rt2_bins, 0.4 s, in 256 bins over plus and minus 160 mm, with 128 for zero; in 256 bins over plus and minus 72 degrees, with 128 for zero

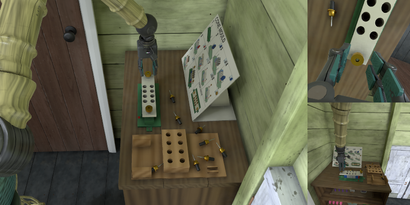R 788 -300 949, 2 -1 -100, -43 90 -2, 44. Base. Camera -162 -662 1852, 63 22 -74, 33 -94 0

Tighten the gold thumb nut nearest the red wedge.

0 60 101 128 128 129 169 155 128 128 128
